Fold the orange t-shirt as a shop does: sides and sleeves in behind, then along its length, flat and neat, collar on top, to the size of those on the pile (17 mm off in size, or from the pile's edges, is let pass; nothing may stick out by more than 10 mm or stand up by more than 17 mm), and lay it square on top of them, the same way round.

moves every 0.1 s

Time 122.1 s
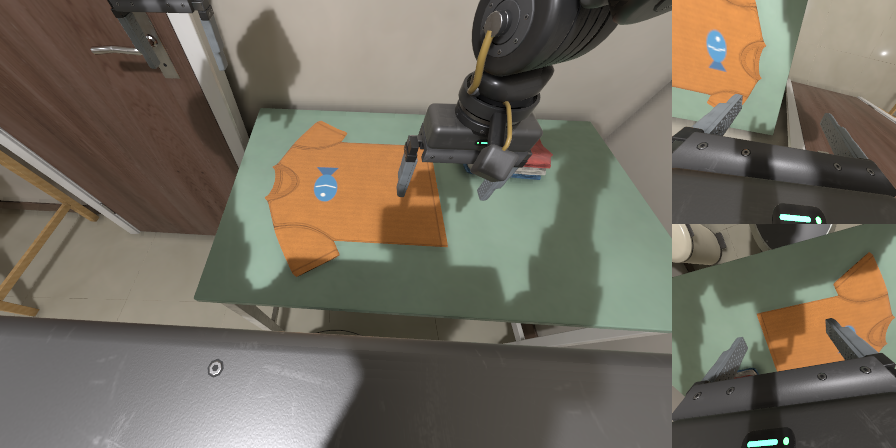C559 R542577310500600500400500504110e603497306 L438561366500600500400500504110e411489308

hold
R500500501
R501500502500501500500e500496497 L501501500500501500500
R502500504500503500500e500494495 L502502501500503500500e504497499
R502500507500505500495e501494495 L504502502500505500495
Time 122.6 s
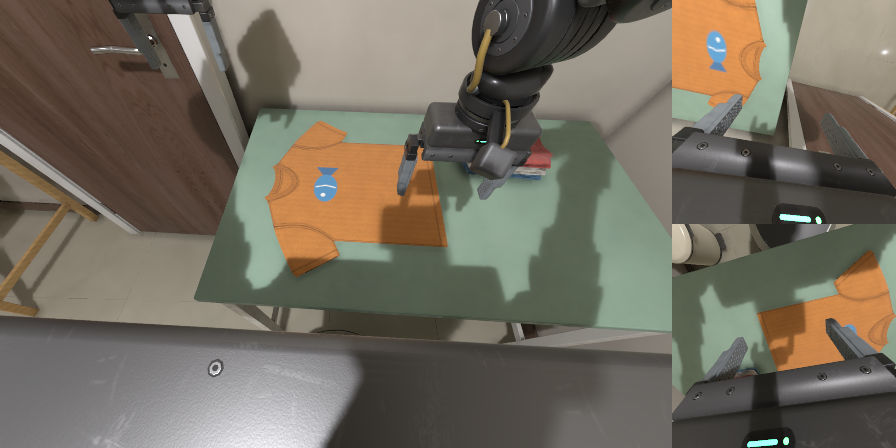C559 R542577311500600500400500506110e603495305 L438562366500600500400500506110e412488308

R504501510500506500500e501494495 L505503502500506500500
R505501513500508500496e500492493 L506505503500508500496
R505501515500510500500e501494494 L506506504500510500500
R505501517500511500496 L508506505500511500496
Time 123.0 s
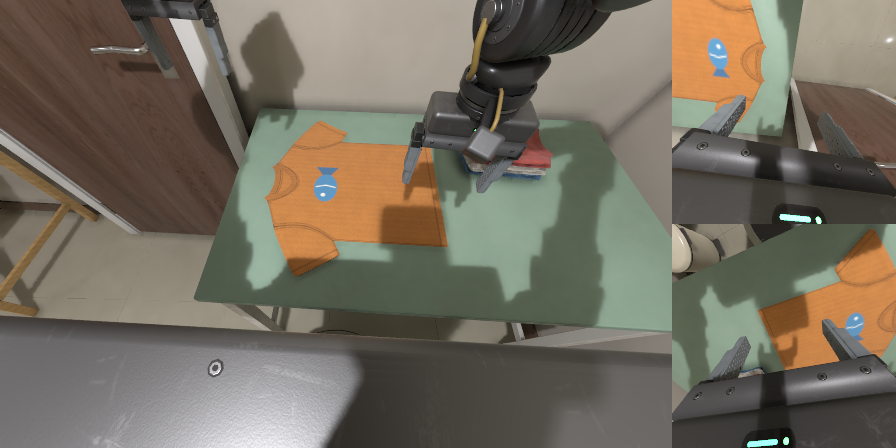C559 R544578316500600500402500517101e603493303 L441563367500600500402500517101e414489309

R507501519500513500500 L509507506500513500500
R509502522500514500495e501502501 L510508506500514500495
R509502524501515500500 L511509506500515500500
R508501525501516500495e498498500 L512509506500516500495
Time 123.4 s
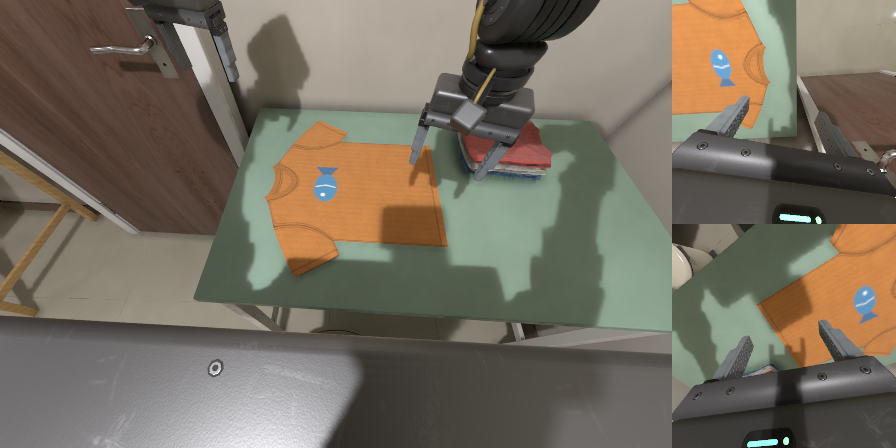C559 R546578323500600499406500534092e604494303 L444566370500600500406500534092e418490312

R508501527500517500500e497499501 L512509507500517500500
R509502528500518500494e497502503 L512510508500517500494
R510503528501518500500 L513511508500518500500e508510509
R511502529501518500494 L514511508501519500494e507512511
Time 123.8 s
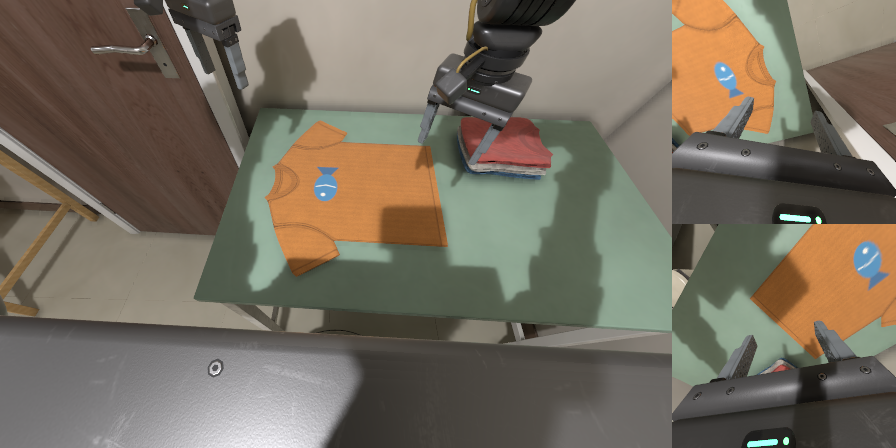C559 R551579336500600500419500559081e603495305 L450571373500600500419500559081e423492315

R510502531500519500500e493502506 L514511508500519500500
R510502531500520499494 L514511508500519500494
R510502530501519499500 L514511508500519500500
R511502529501519500495 L513511508500519500495e511511508
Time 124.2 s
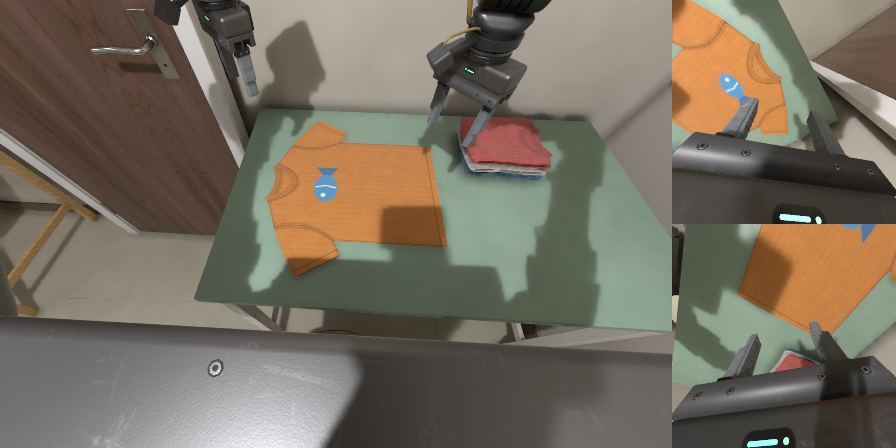C559 R555580349500600500439500579069e600497308 L456576377500600500438500579069e429496319

R511502530500519500500 L513511508500519500500e511512508
R510502529500519500495 L513511508500519500495e512511507
R509502528501518500500 L513510507500518500500e512509506
R509502527501517500496 L513509506500517499496e511510506
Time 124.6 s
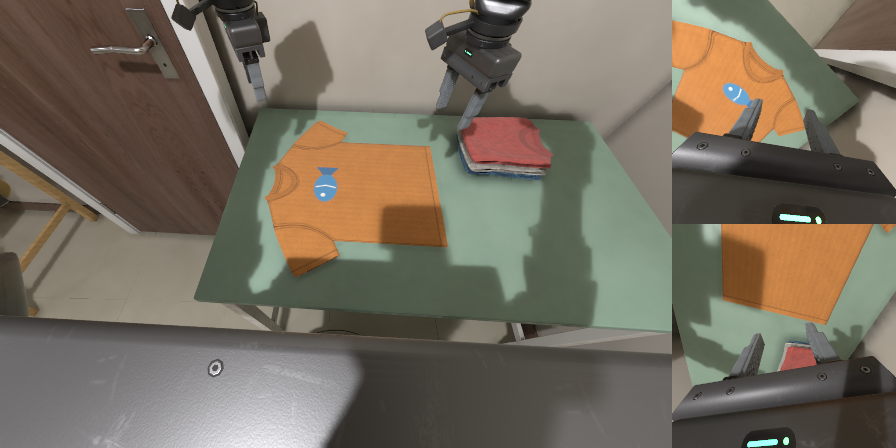C559 R559581361500600500462500593059e596500312 L461580380500600500462500593059e434501322

R509502525500516500500 L512509506500516499500e511509506
R508502524500515499496 L511509506500515500496e512509505
R507502522500514499500e484504508 L510508507501514500500e511508505
R506501520501513500497 L509508506501513500497e510509505
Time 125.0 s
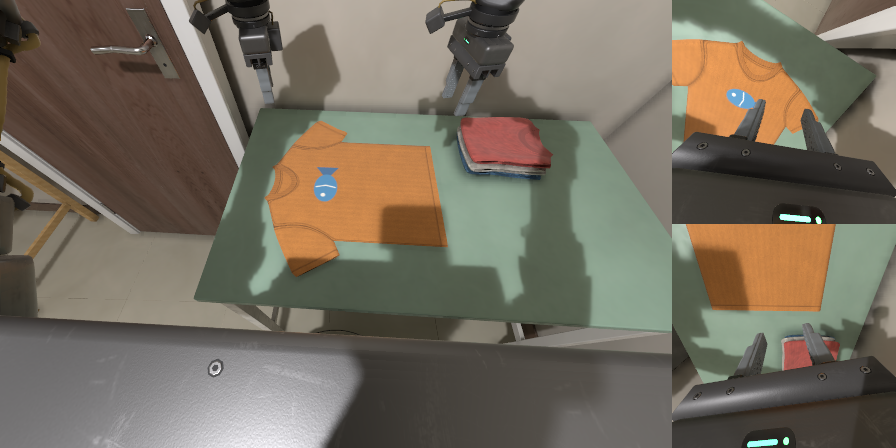C559 R562582371500600499484501599051e589503316 L466584383500600500484500599051e439504324

R506500518501511500500 L508506504500512500500e510508504
R506501516500510500500 L507505503500510500500
R505501514500508500500 L506504504500508500500
R503501511501507500500 L505504503500506500500
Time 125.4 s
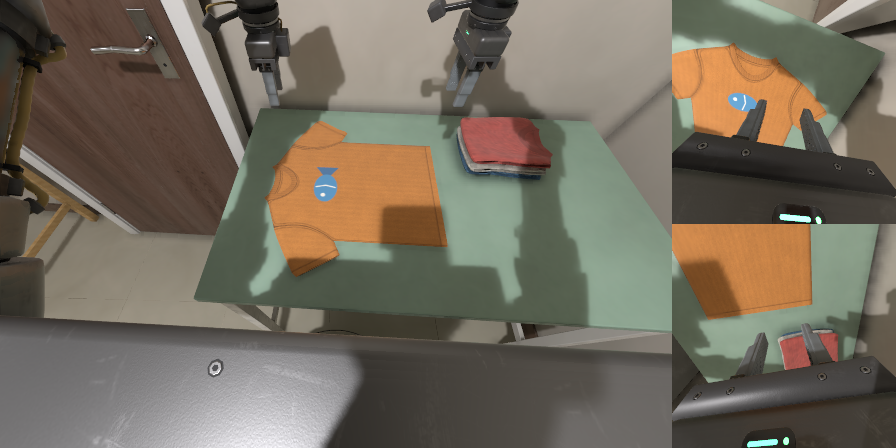C559 R565582379500600499499501600048e583506319 L469586384500600500499500600048e442507326

R502500507501505500500 L503503502500505500500
R502500504500503500497 L502502501500503500497
R501500502500502500497 L501500500500502500500
R500500501500501499497 L501500500
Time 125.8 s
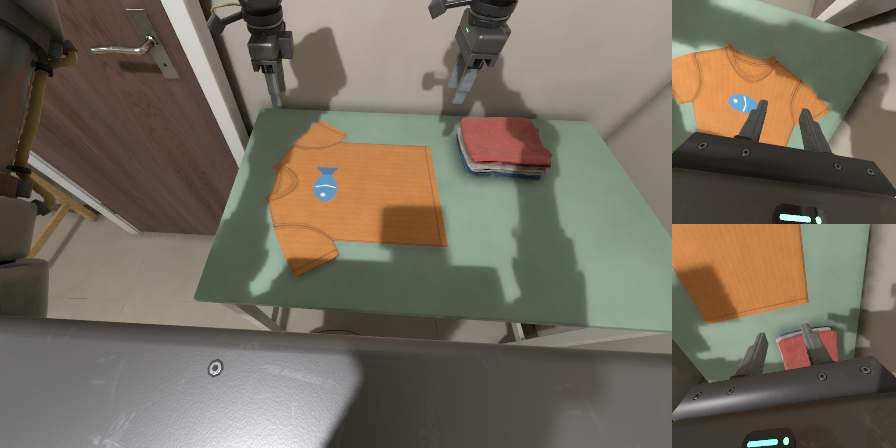C559 R565583381500600500504500600045e581508320 L470587385500600499504501600045e444508326

hold
hold
hold
hold
R500502500 L500502500
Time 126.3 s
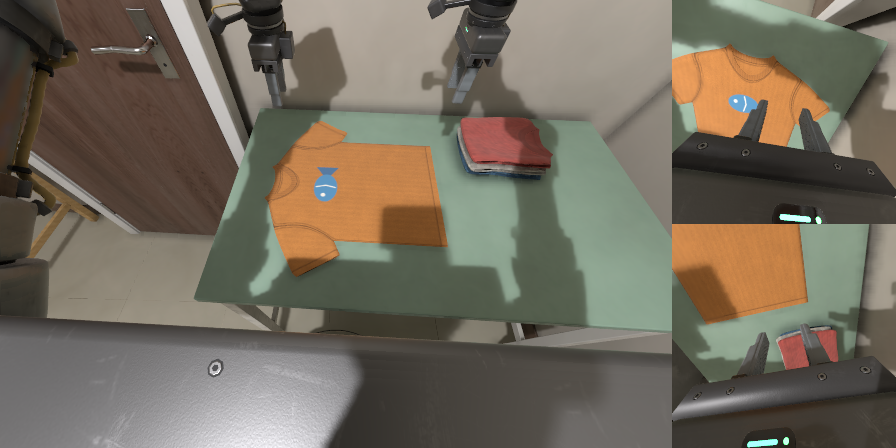C559 R565582381500600500504500600045e581508320 L470587385500600500504500600045e444508326

R501505500 L500504500
R501509499 L500508499
R501513498 L500512499
R501518498 L500516499e492513506
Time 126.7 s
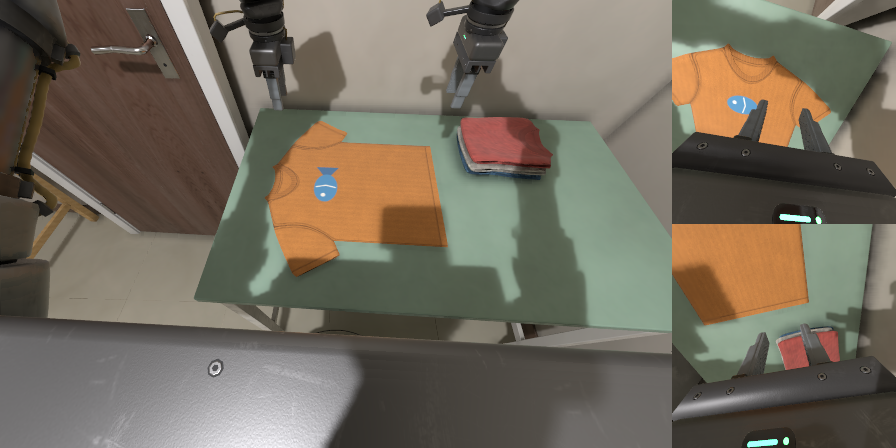C559 R566586381501600500504500600045e583509320 L470591385500600500504500600045e443510327

R501522499 L499520499e491517508
R501525499 L499523500
R501528498 L499525499
R502530498 L500527499
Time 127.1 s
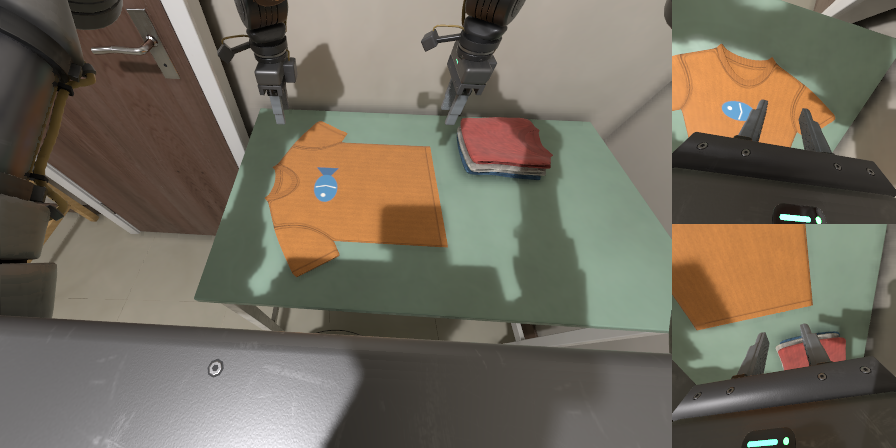C559 R566595380501600500504500600045e587515322 L470599385500600499504501600045e441517330

R502532497 L500529499
R501534498 L500530499
R501534499 L499530499
R501533499 L500530500
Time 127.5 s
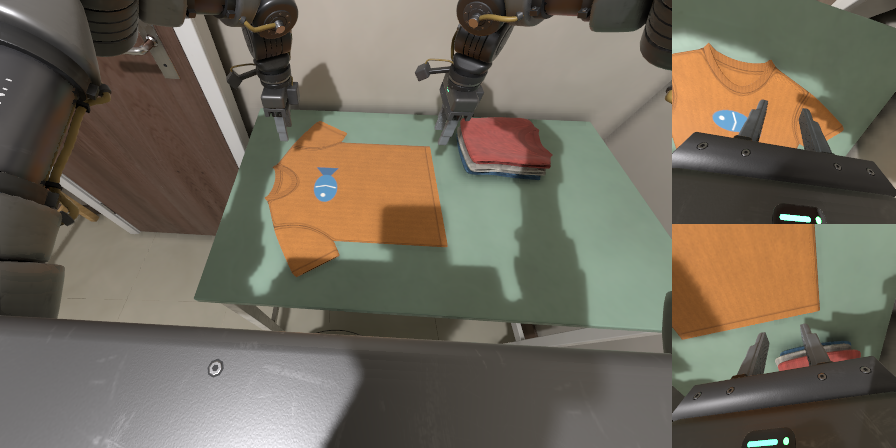C559 R567611379500600500504500600045e590523324 L470613384500600499504501600045e439524333

R501532499 L500529500e497525506
R500531499 L500528499e496524505
R500529499 L499526499e498520504
R500526499 L499524500e501516503
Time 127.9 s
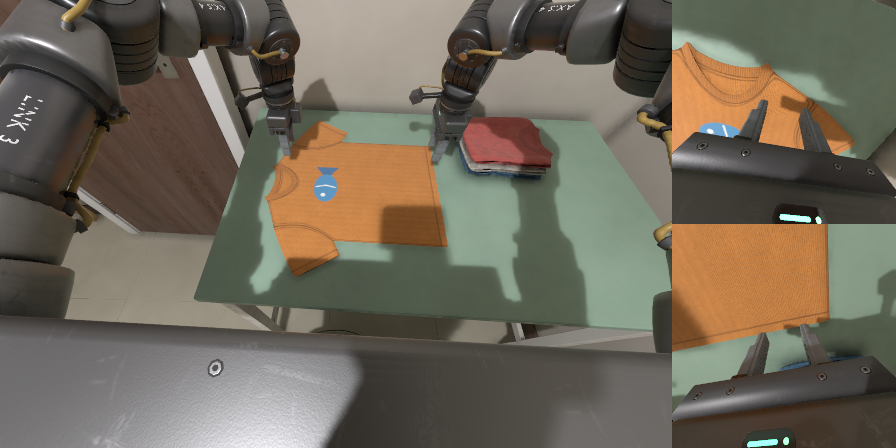C559 R567624379500600500504500600045e591531326 L470624384500600499504501600045e438533335

R501523500 L500521500
R500520500 L501518500
R500516500e502517502 L500514500
R500510500 L500509500
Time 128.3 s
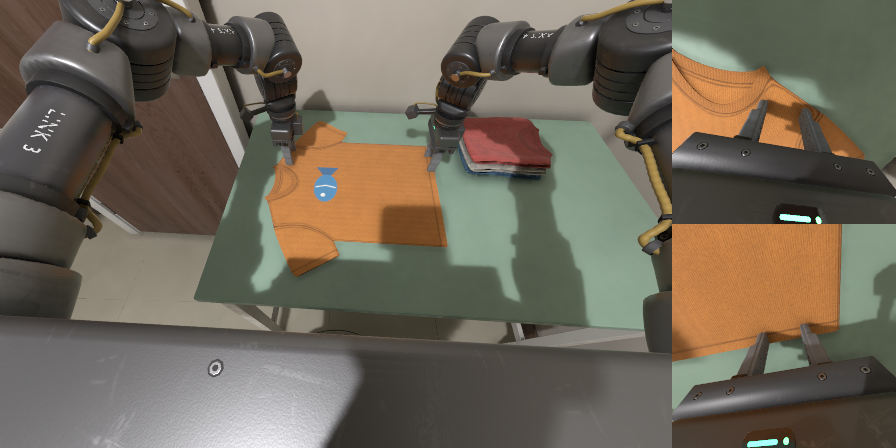C559 R567632379500600500504500600045e591537327 L470632384500600499504501600045e439539336

R500506499 L500506500
R500503499
hold
L500503500500500500500
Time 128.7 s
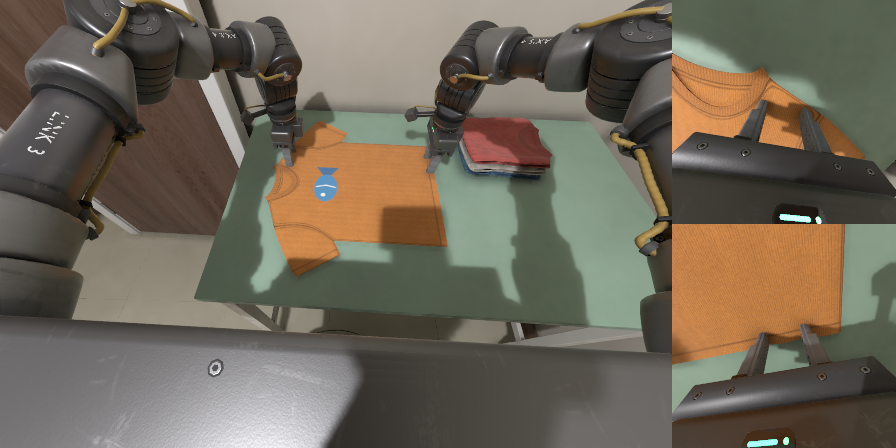C559 R567633379500600500505500600045e591539328 L470633385500600500504500600045e439540336

hold
hold
R500503500500500500493 L500502499500500500493
hold
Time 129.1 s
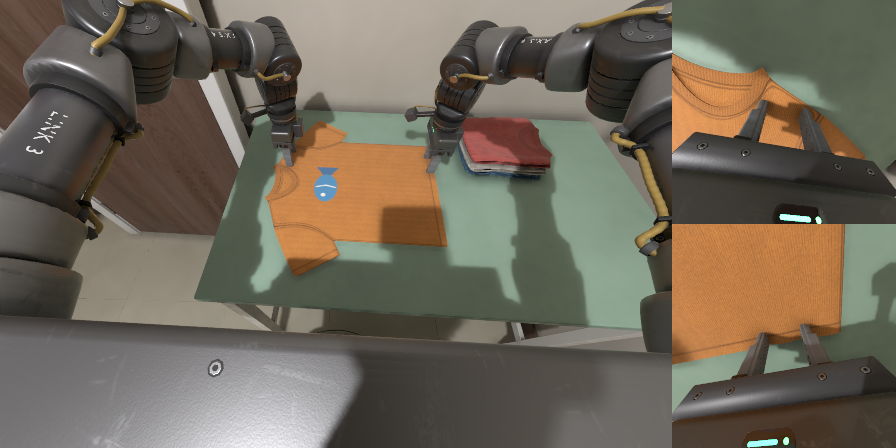C559 R567633379501600500505500600044e591539328 L470633385500600500504500600045e438539336

hold
hold
hold
hold
R500503500499500501494 L500502501500500500494
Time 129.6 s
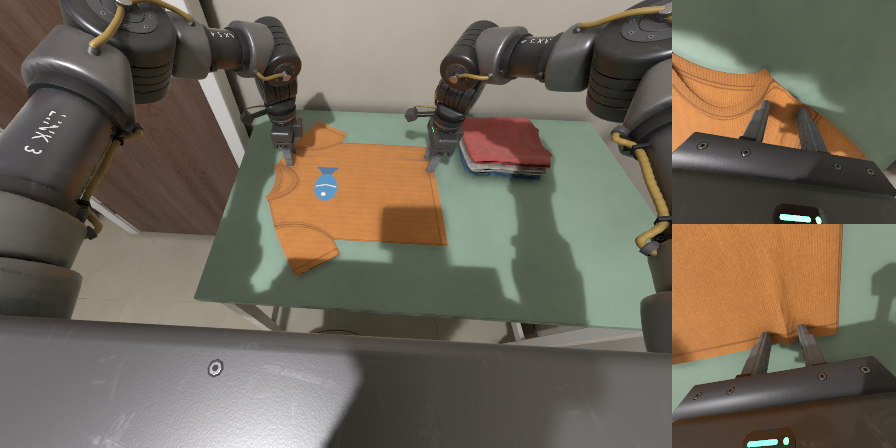C559 R567633379501600500505500600038e591539328 L470633384500600500504500600038e438539336

hold
R500503500500500500500
hold
hold
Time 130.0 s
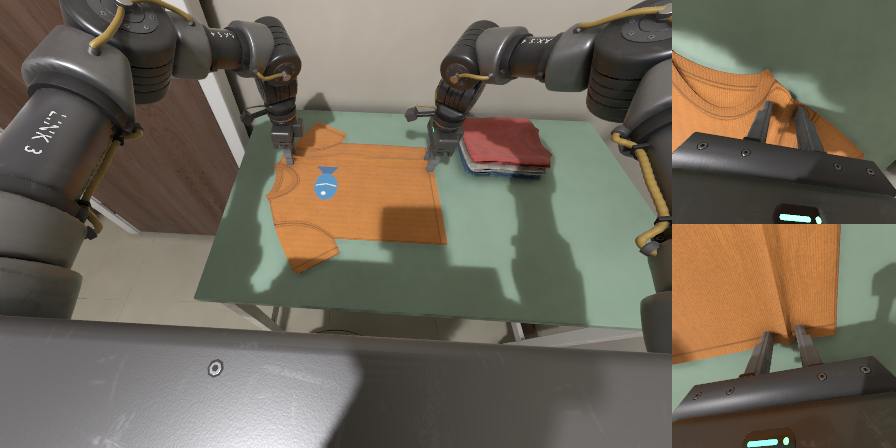C559 R567633379500600500505500600032e591539328 L470633385500600500504500600032e438539336

hold
R501503500499500500494 L500502500500500500494
hold
hold
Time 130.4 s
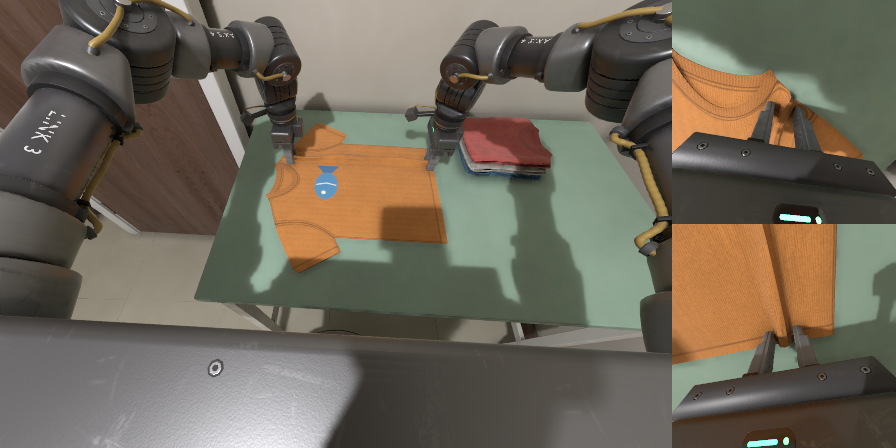C559 R567633379500600500505500600027e591539328 L470633384500600500504500600026e438539336

hold
R500502500500500500493 L500502501500500501494
hold
hold
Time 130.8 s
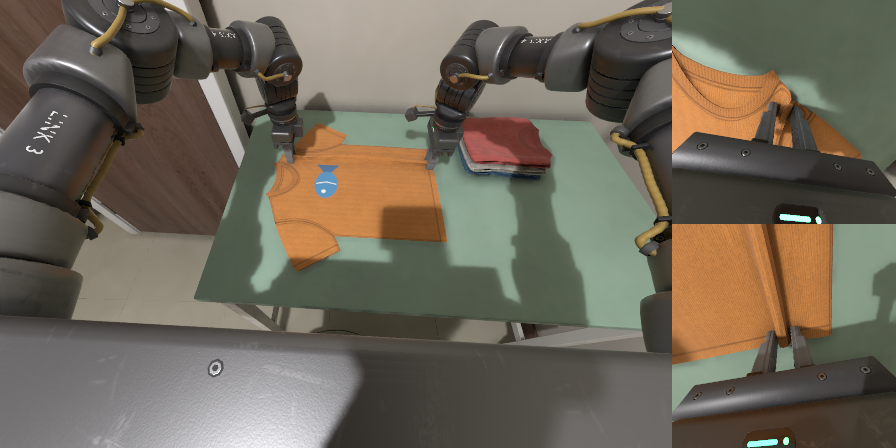C559 R567633379500600500505500600020e591539328 L470633385500600500504500600021e439539336

hold
R500502500500500500494 L499502500500500500493
hold
hold
hold
